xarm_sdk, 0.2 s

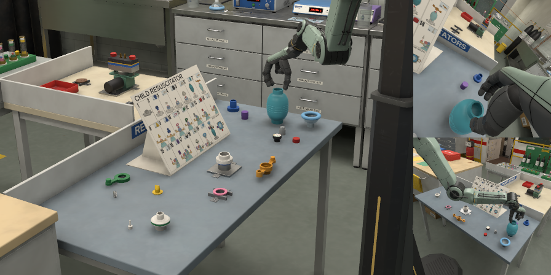R 602 -334 165, 0 0 -100, 100 0 0, 54, tips 20 20 149, 30 93 150, 8 92 150, -13 48 80. Base. Camera -915 1670 994, 64 -67 -39, -73 -69 -2
arm.set_servo_cartesian([602.4, -334.0, 165.2, -179.8, 0.2, 89.9])
arm.set_gripper_position(398)
arm.move_thumb(19.7, 19.6, 148.6)
arm.move_index(30.4, 92.9, 149.9)
arm.move_middle(8.4, 92.4, 149.9)
arm.move_ring(-13.3, 48.4, 80.2)
base.move(0.0, 0.0, 0.0)

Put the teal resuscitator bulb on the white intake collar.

arm.set_servo_cartesian([602.5, -334.1, 152.0, -179.9, 0.3, 90.0])
arm.set_gripper_position(402)
arm.move_thumb(19.9, 19.9, 148.7)
arm.move_index(30.4, 93.1, 149.9)
arm.move_middle(8.4, 92.0, 149.6)
arm.move_ring(-13.3, 48.4, 80.3)
base.move(0.1, 0.0, 0.0)
